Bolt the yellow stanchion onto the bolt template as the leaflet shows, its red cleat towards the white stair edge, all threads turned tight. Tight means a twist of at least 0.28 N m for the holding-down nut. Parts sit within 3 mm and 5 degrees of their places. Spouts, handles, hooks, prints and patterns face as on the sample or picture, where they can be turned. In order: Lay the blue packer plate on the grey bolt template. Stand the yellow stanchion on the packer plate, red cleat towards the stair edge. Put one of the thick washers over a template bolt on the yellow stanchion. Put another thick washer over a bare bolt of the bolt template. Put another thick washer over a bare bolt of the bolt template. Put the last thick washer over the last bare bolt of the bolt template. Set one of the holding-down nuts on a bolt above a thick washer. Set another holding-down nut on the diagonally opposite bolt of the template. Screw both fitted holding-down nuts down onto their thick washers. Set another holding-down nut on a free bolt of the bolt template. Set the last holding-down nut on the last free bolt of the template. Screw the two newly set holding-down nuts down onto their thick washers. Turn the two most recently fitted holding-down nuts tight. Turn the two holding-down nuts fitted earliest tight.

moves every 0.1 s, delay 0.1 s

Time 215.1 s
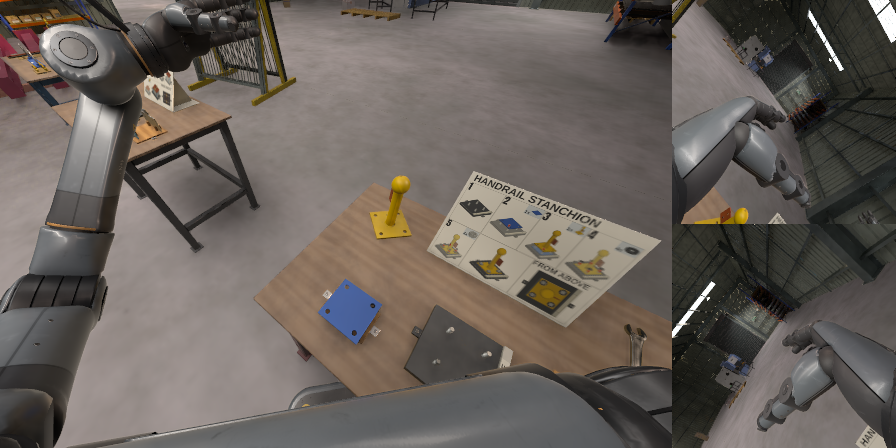C550 R606507344482495598598502518096t517487622i529606623m506607625r482607621e627569240 L463515368599491504505506400096t517513622i529394624m506393625r482393621e401582278

B501500570
B501500565
R501500499 B501500559
B501500552
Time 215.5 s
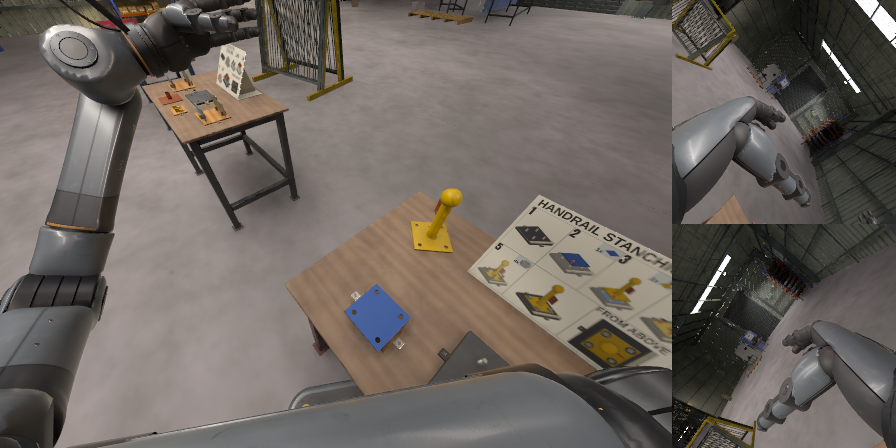C550 R606507344482495598598502518096t517487622i529606623m506607625r482607621e627569240 L463515368599491504505506400096t517513622i529394623m506393625r482393621e401582279

L501500500 B501500544
R501500499 B501500536
L502499499 B501500527
R502500499 B500500519
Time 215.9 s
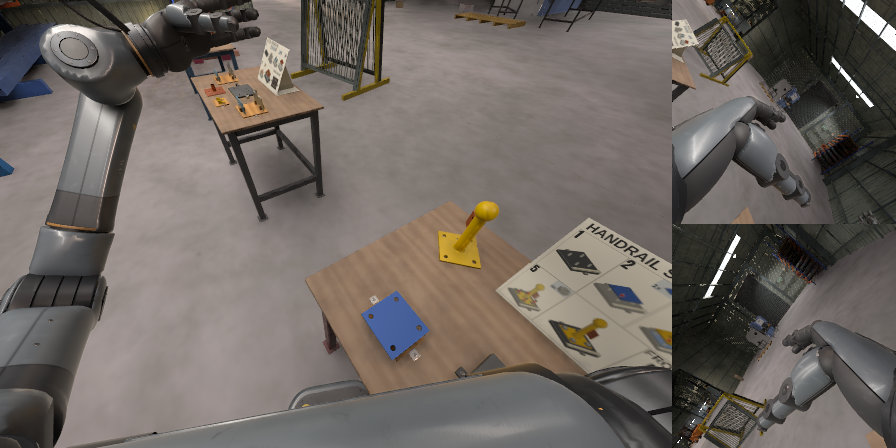C550 R606507344483495598598502518096t517487622i529606623m506607625r482607621e627569240 L463515368599491504505506400096t517513622i529394623m506393625r482393621e401582278

L502499500 B500500510
R502500499 L502500500 B497500503
B487500499
B473500498
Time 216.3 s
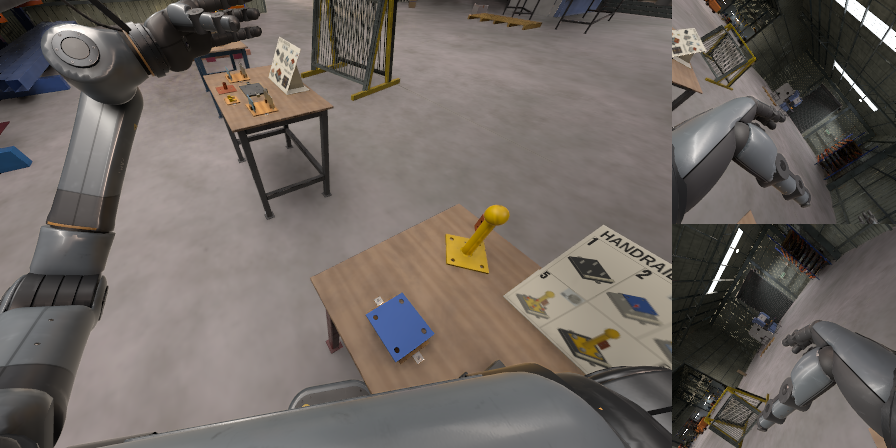C550 R606507344483496598598502518096t517487622i529606623m506607625r482607621e627570238 L463515368599491504505505400096t517513622i529394623m506393625r482393621e401581277

B459500498
B449500498
B442500499
B439500499
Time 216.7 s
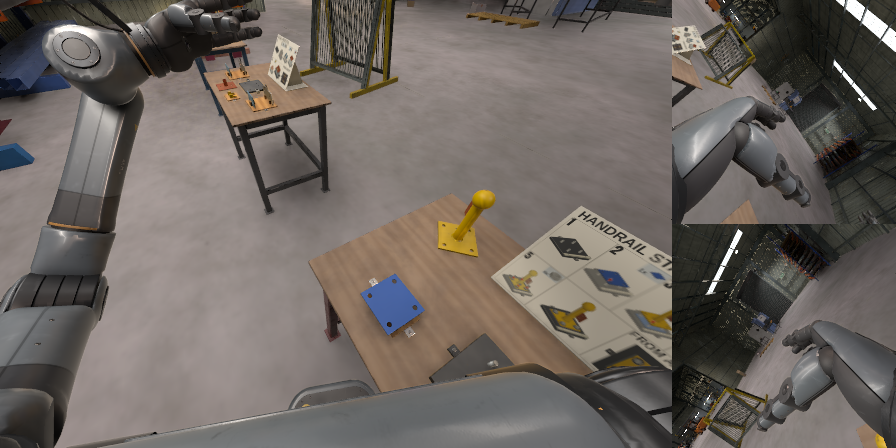C550 R606507344482495598598502518096t517487622i529606623m506607625r482607621e627570240 L463515368599491504504506400096t517513622i529394623m506393625r482393621e401582279

B440500499
B445500499
B452500499
B463500499
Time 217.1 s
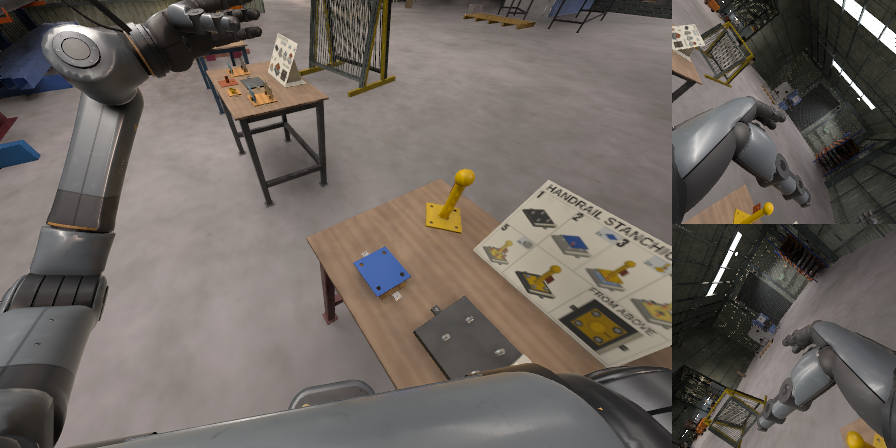C550 R606507344482495598598502518096t517487622i529606623m506607625r482607621e627570240 L463514368599491504505506400096t517513622i529394623m506393625r482393621e401582279

B476500500
B490500500
B499500495
B501500486
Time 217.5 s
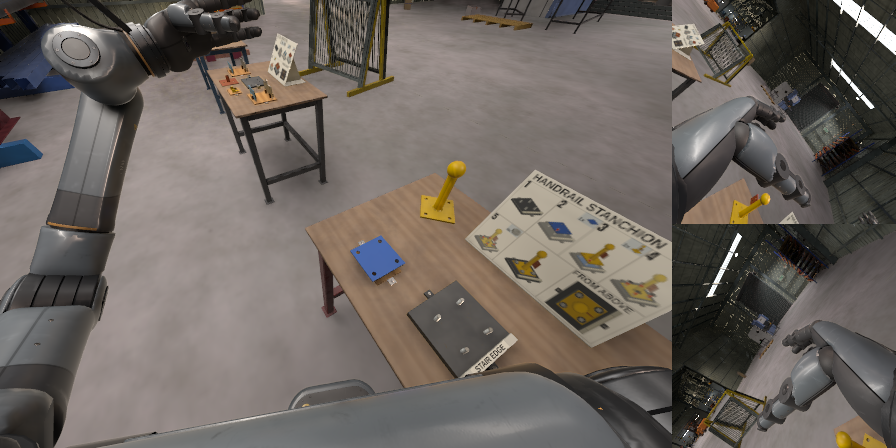C550 R606507344482495598598502518096t517487622i529606623m506607625r482607621e627570241 L463514368599491504505506400096t517513622i529394623m506393625r482393621e401582279

B501500475
R503499496 L503498497 B500500465
R504498493 B500500455
B500500446
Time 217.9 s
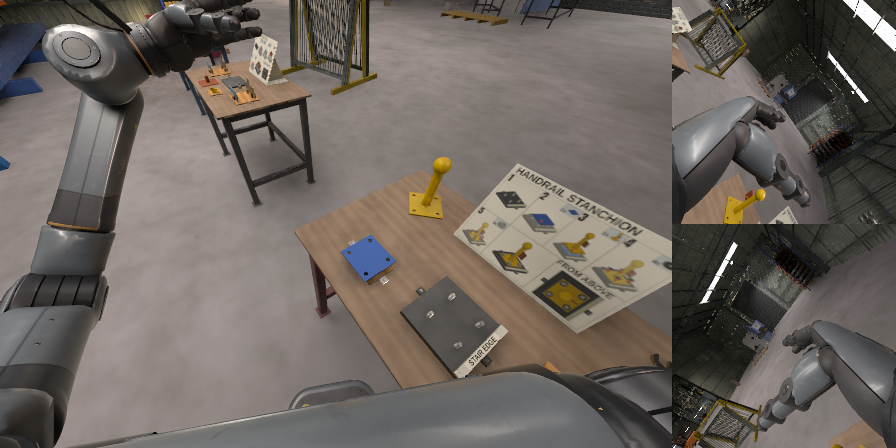C550 R606507343483495598598502518096t517487622i529606623m506607625r482607621e627570240 L464515369599491504505506400096t517513622i529394623m506393625r482393621e401582279

L501500501 B501500439
R500501502 L500501503 B501500434
B501500428
B500500423
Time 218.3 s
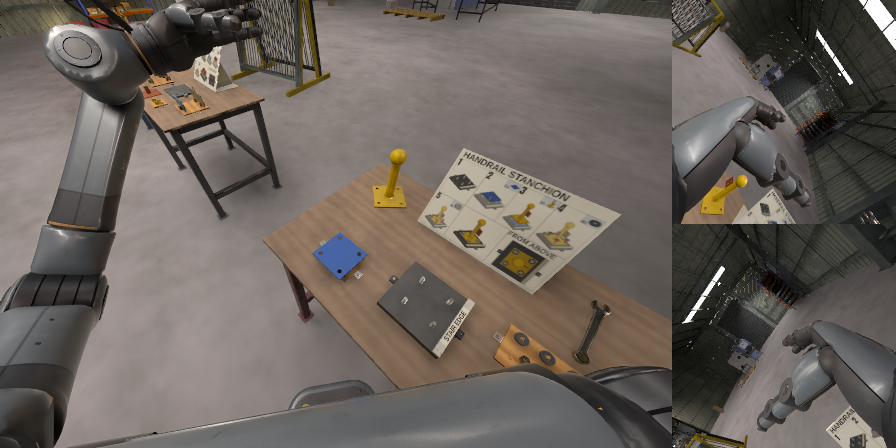C550 R607507343482495598598502518096t517487622i529606623m506607625r482607621e627570239 L464515369599491504505506400096t517513622i529394623m506393625r482393621e402581278

B500500420
L502499498 B501500418
B501500418
B501500419
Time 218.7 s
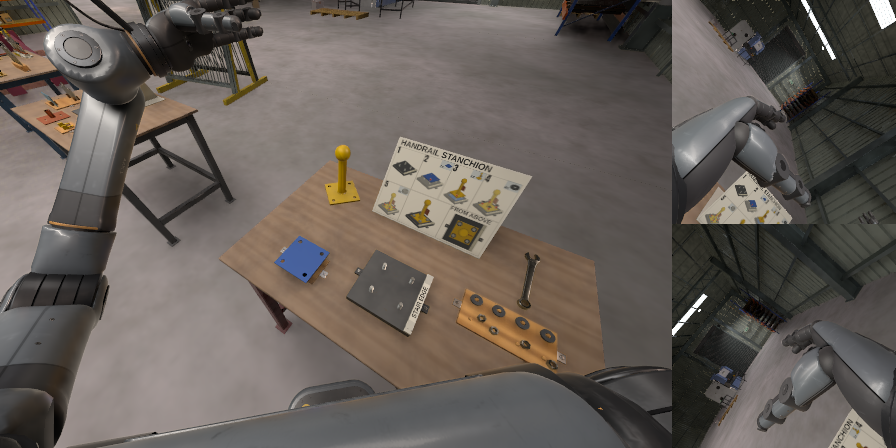C550 R607507343482495598598502518096t517487622i529606623m506607625r482607621e627570239 L464515369599491504505506400096t517513622i529394623m506393625r482393621e401582279

B501500422
B501500425
B500500430
B500500436
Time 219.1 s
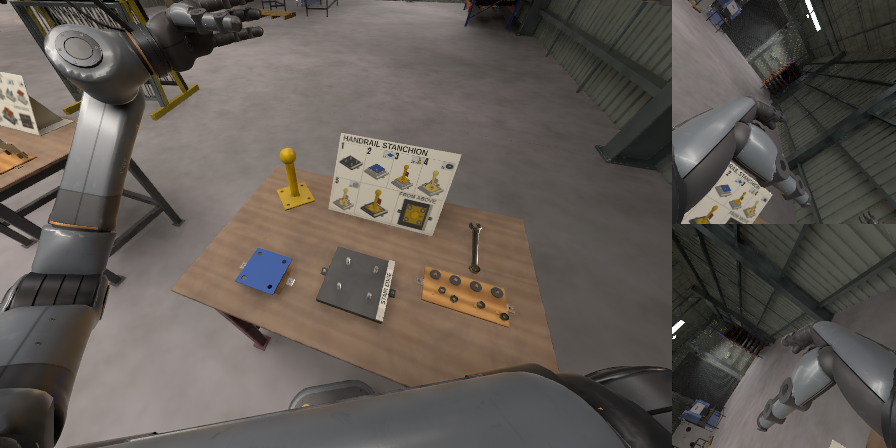C550 R607507343482495598598502518096t517487622i529606623m506607625r482607621e627570239 L464515369599491504504506400096t517513622i529394623m506393625r482393621e401581279

B500500444
B501500452
R498500501 L497500500 B501500461
R498500501 B500500471
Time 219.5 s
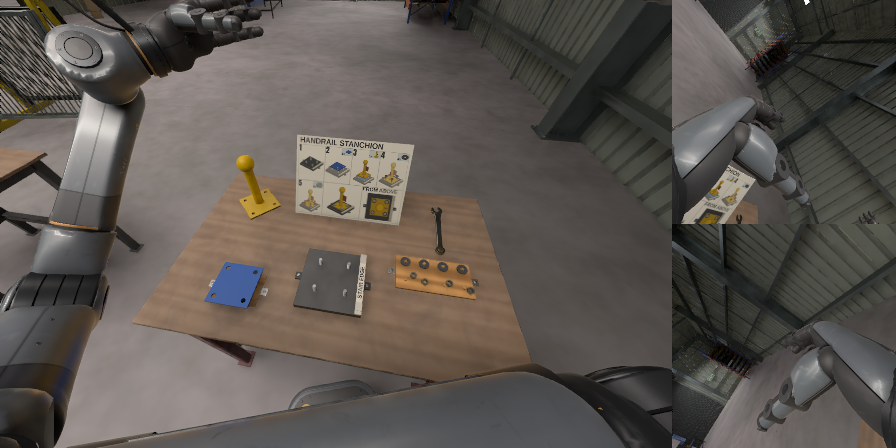C550 R606507343482495598598502518096t517487622i529606623m506607625r482607621e627570239 L464515369599491504505506400096t517513622i529394623m506393625r482393621e401582279

B500500481
R498499499 B500500491
R498499500 L498500499
hold
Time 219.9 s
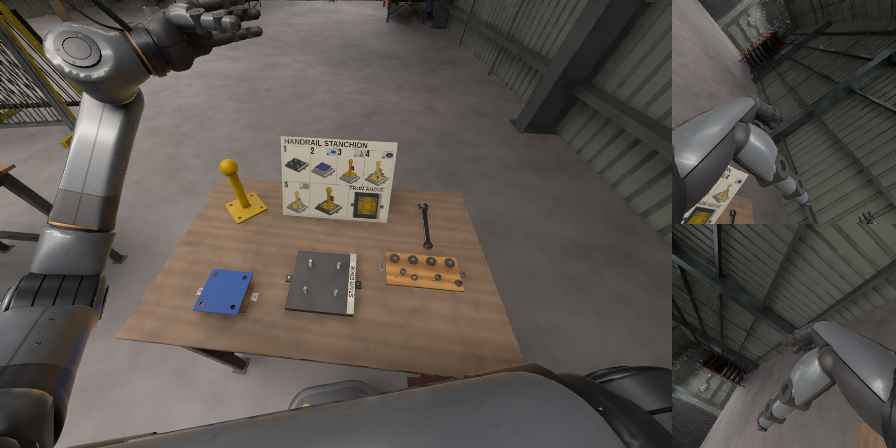C550 R606507343482495598598502518096t517487622i529606623m506607625r482607621e627570240 L463515369599491504505506400096t517513622i529394623m506393625r482393621e401582279

hold
hold
hold
hold
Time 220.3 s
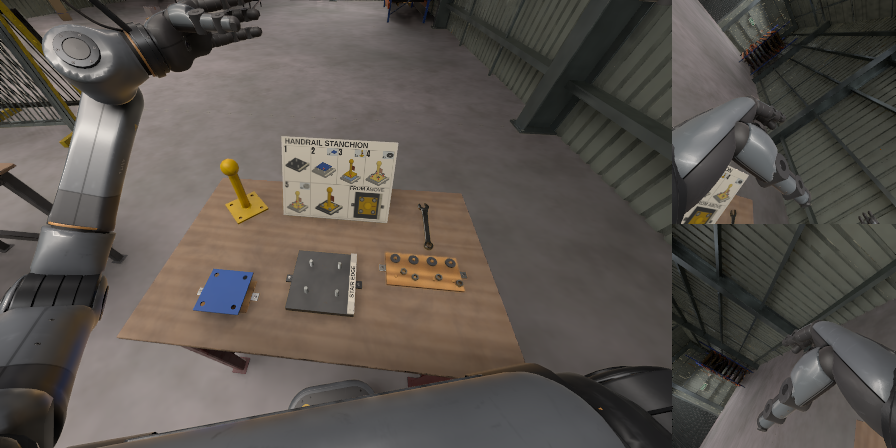C550 R606507344482495598598502518096t517487622i529606623m506607625r482607621e627570240 L463515369599491504505506400096t517513622i529394623m506393625r482393621e401582279

hold
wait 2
Lm500509501r500504501
Lm500534493r502523500
Li500501500m500556472r505557482
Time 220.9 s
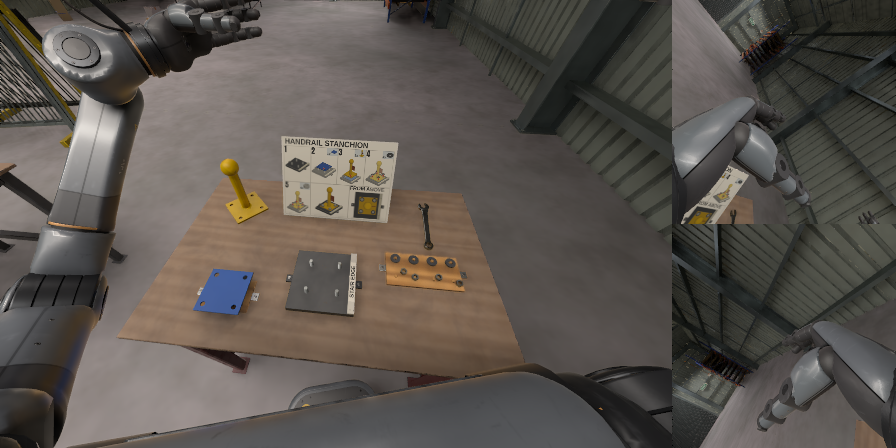C550 R606507344482495598598502518096t517487622i529606623m506607625r482607621e627570240 L463515369599491504505506400096t517513622i529394623m506405625r483399622e401582279

Lm500551457r505561457
Lm500529461r503542450
hold
Lm500503492
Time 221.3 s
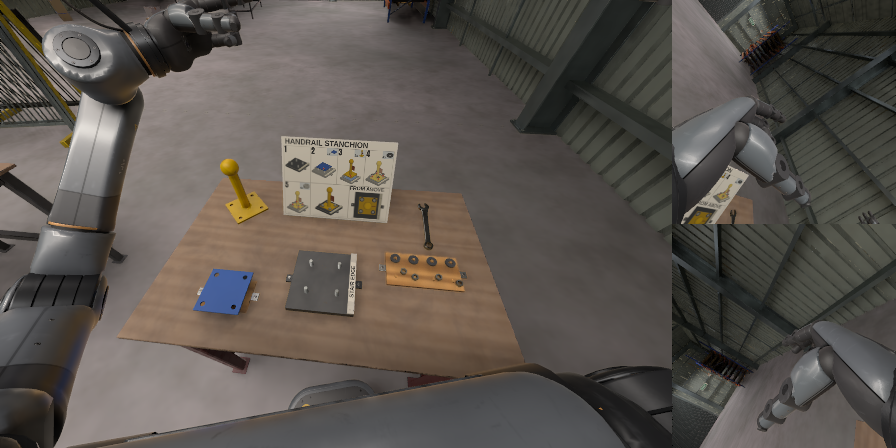C550 R606507344482495598598502518096t517487622i529606623m506607625r482607621e627570240 L463515369599491504505506400071t517513622i529395624m506455580r487460574e401582279

Lm500501495r500500494
Lr500499496
Rm500491501r500497501 Lm500500497
Rm500466493r502477499
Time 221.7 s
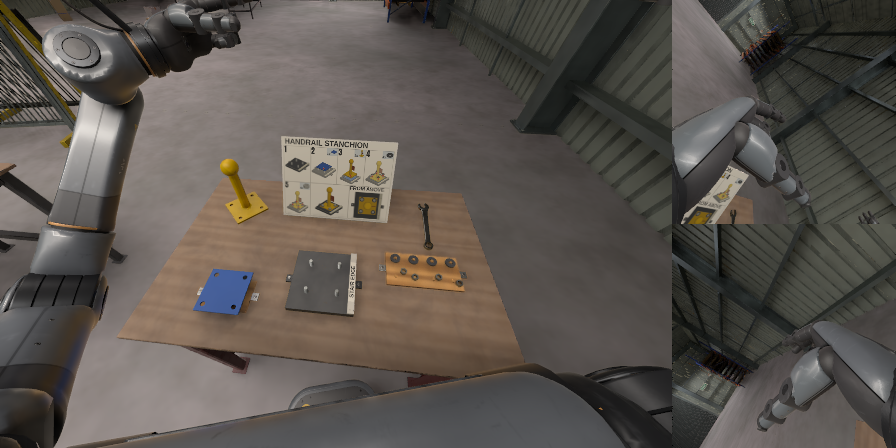C550 R606507344482495598598502518096t517487622i529606623m506606625r482606621e627570240 L463515369599491504505506400070t517513622i529395624m506456576r487460568e401582279

Ri500499500m500444472r505443481 Lr500500499
Rm500448457r505439456
Rm500470461r503459450
hold
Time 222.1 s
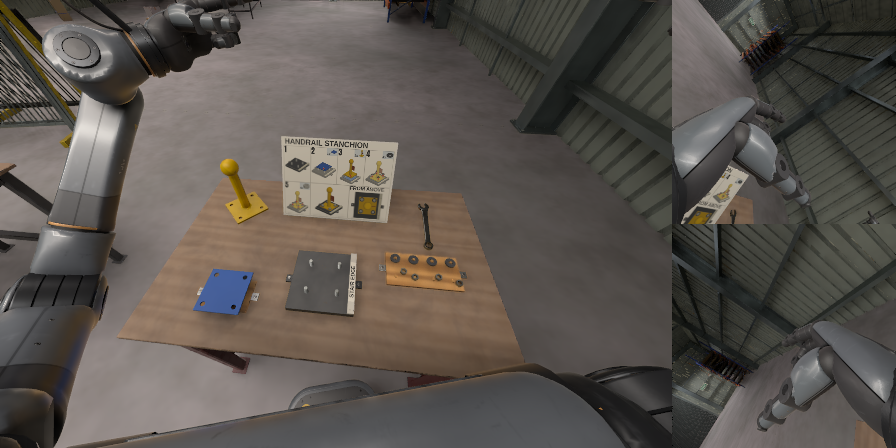C550 R606507344482495598598502518071t517487622i529605624m506546586r487542584e627570240 L463515369599491504505506400070t517513622i529395624m506456575r487460567e401582279

Rm500497491
Rm500500495r500500494
Rm500500496r500500496
Re501493494
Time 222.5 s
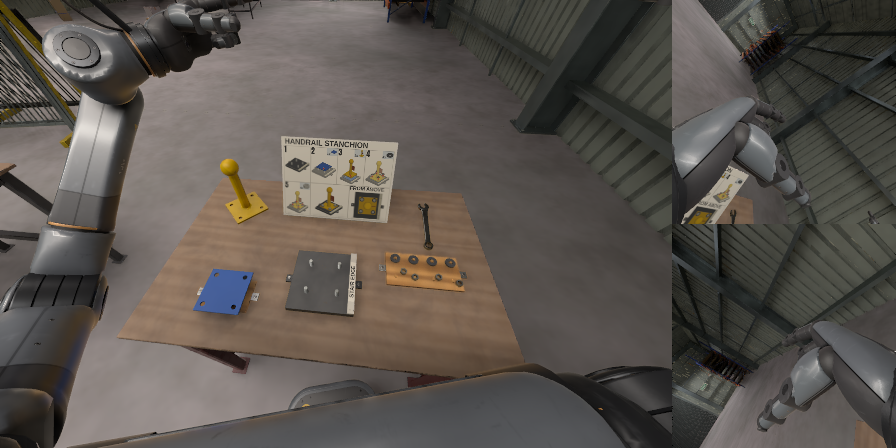C550 R606507344482495598598502518071t517487622i529605624m506544576r487540568e627570240 L463515369599491504505506400070t517513622i529395624m506456575r487460567e401582279

Rm500500499e502488490
Ri500499501e502486489 Li500501501
R495508503502497505500t500506502i499489502 L497506498497500495500t500494502i499511502
R488520509504492512500t500511502i498484501e497508495 L493515497492500487500t500489502i498516501
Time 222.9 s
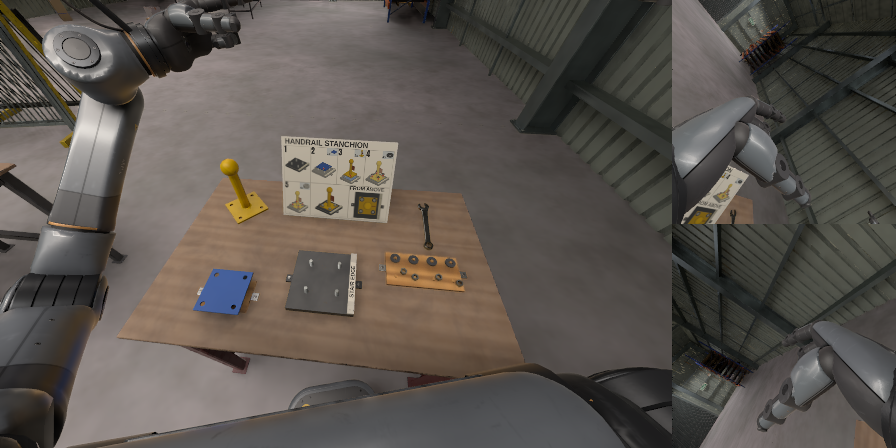C550 R605508344481494598598505519069t517488622i529603624m506544575r487540567e628566236 L463515368599488504505504400068t517512622i529397624m506456575r487460567e401583278

R482528513505489518500t500512502 L490522496488500481500t500488502
R478530514505488520500t500511500i500497500 L487523495487500479500t500489500i500503500
R476531513505486521500t500503499i500499499 L486525493486500477500t500497499i500501499
R476536512505484523500t500502499 L485528492485499474500t500498499
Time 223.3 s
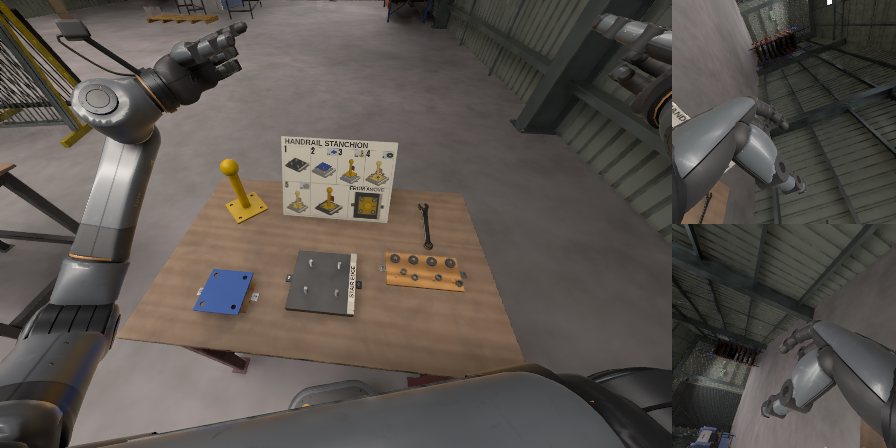C550 R596520350468479592588529538049t517501624i528591625m506544575r487540567e625575235 L457524366591460509503484401049t517499624i528409625m506456575r487460567e403596268

R476538511505483526500t500502500i500497500e483541498 L485530491484499472500t500498500i500503500
R473537509506482528500t500502500i500500499e479542497 L485531491483500471500t500498500i500500499
R472537508504482528500 L484531491483500471500
R472538506502482528500t500501499 L483532490483500471500t500499499
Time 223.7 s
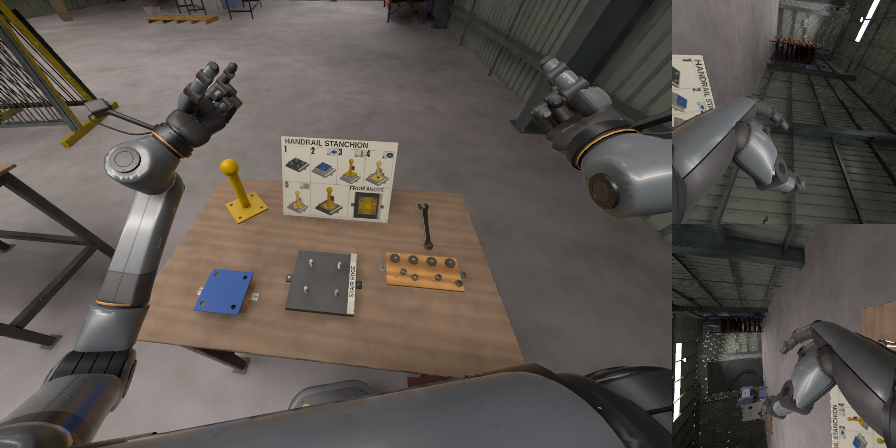C550 R584535353458457580557556560047t517503623i527589624m506544575r487540567e617591234 L450537363567430524492461408046t517497623i527411624m506456575r487460567e409609254

R472537504500482528500i500501500 L483531489484500470500i500499500
R474535501500483529500 L485530489484500470500
R475532500498485530500e491508488 L485529490484499471500
R476531500495485529500e498500490 L485529490484499471500
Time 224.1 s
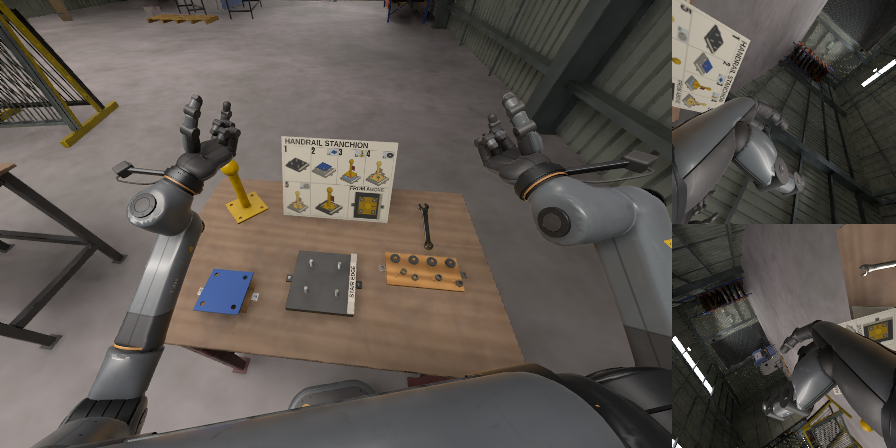C550 R572550354463439570512572569047t517504623i528590624m506544575r487540567e610599229 L441549359531416544472448419046t517496623i528410624m506456575r487460567e414617240

R476530500493485529500e502495493 L485530489484500470500
R479529501491487529500e505492496 L484531489485500470500
R480527500489488529500e501498498 L484530489485499470500
R480525500488488528500e490511500 L484529489485498470500
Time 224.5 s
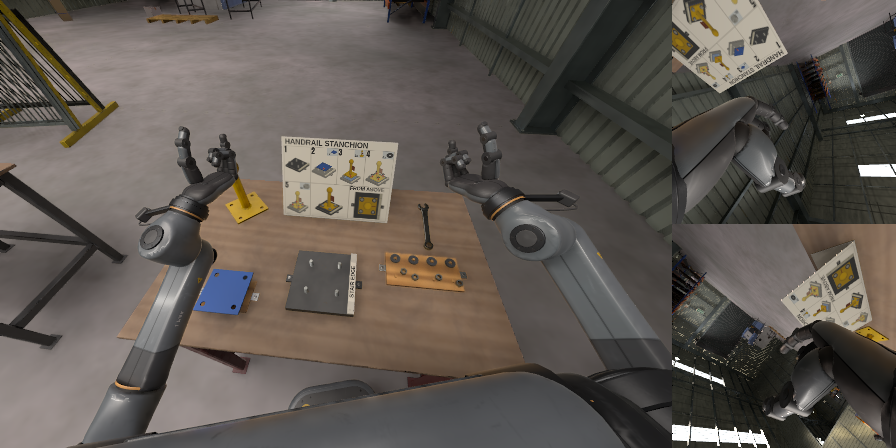C550 R563562354477435572466575557047t517504623i528590624m506544575r487540567e611598227 L433563355493422563449449431046t517496623i528410624m506456575r487460567e417619227

R478524500488488528500e479522500 L484528489486498470500
R476522500488489529500 L483528489486498469500
R476521500488490529500 L484529489486498469500
R476520501487492529500 L485530489486498470500
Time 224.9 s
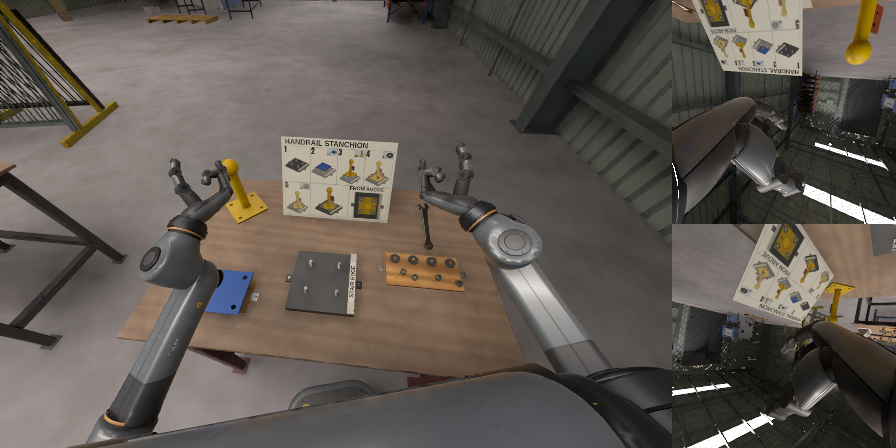C550 R554572355491442581428560535047t517504623i528590624m506544575r487540567e601608227 L425576350461448576430464439046t517496623i528410624m506456575r487460567e416618217

R473517502487493529500 L485529489486497470500
R469511502487494528500 L485528489486496470500
R468509502487497527500 L484528489486495470500
R469511501487499525500 L484528490486495469500
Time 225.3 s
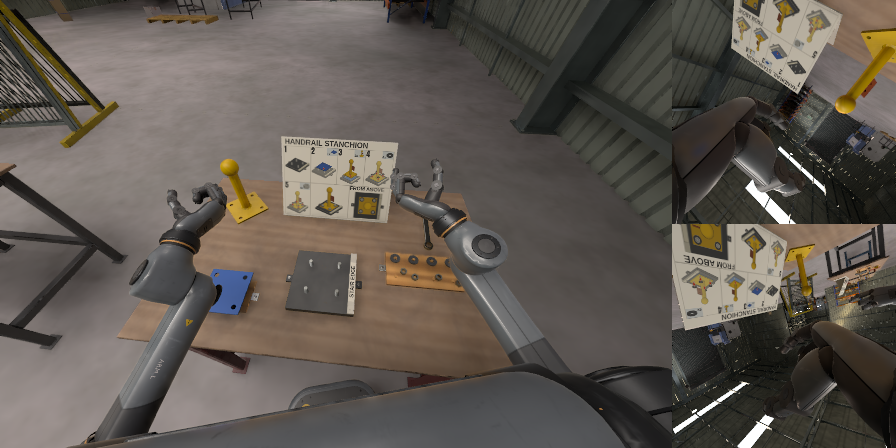C550 R542578356506459591407530520047t517504623i528590624m506544575r487540567e598611231 L417590346441487580421486440046t517496623i528410624m506456575r487460567e414615210

R476517499485501523500 L485529490486494470500
R484525497483504522500 L485528489486494470500e499498493
R485527497481503522500 L486528488486493470500e499498494
R479522499480500524500 L486528488486492470500e496497496
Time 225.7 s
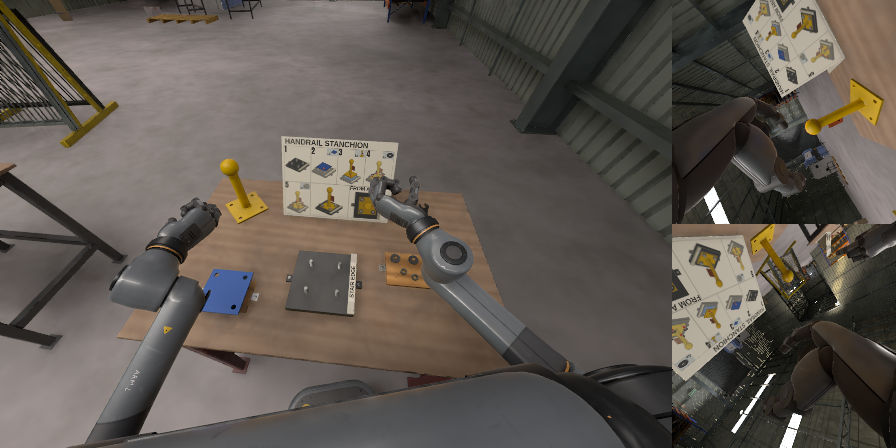C550 R534589355519487597402501519047t517503623i528590624m506544575r487540567e604606238 L411604341438531573426509433046t517496623i528410624m506456575r487460567e413614207

R474520501478498525500 L485528489485492471500e496497498
R471521501477499525500 L484529490485491471500e496498500
R470521501476501524500 L485528490485490472500e496498502
R468521500476502523500 L485528489485490472500e496499503
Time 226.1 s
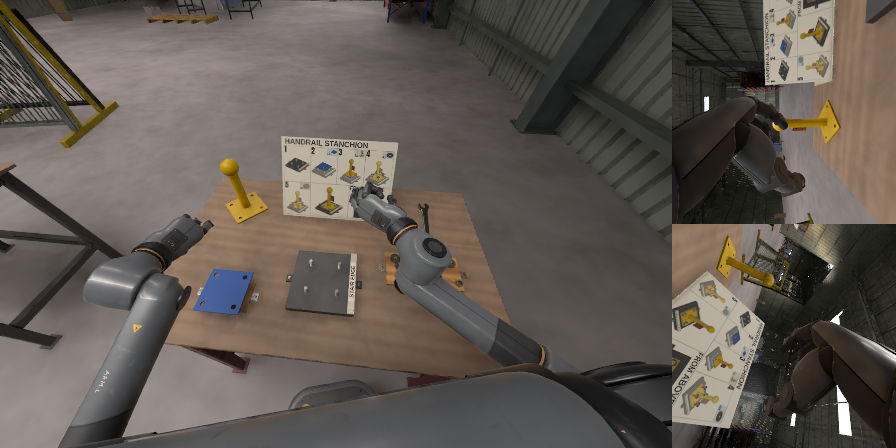C550 R522599356516527595407472524047t517504623i528590624m506544575r487540567e602609247 L405618335452569554443522421046t517496623i528410624m506456575r487460567e412613206

R467521499475505521500 L486527488485490472500
R466522499474507520500 L487527488484489472500
R463522498474508518500 L486527489484488473500
R459522495473509517500 L485528489484488473500
